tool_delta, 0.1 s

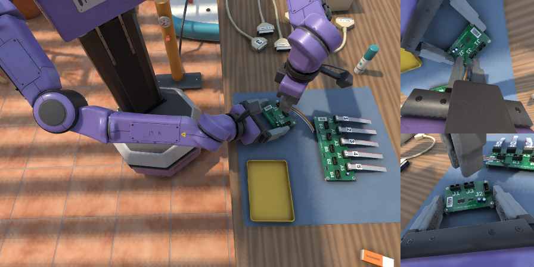R 160 631 370, 81 41 42, 45 0 -89, 89. L 186 573 373, -1 100 0, 53 0 85, 16. Camera 1454, -5 89 46, 100 6 0

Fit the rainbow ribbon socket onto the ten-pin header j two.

R500500500500500500490 L491493499501500536484
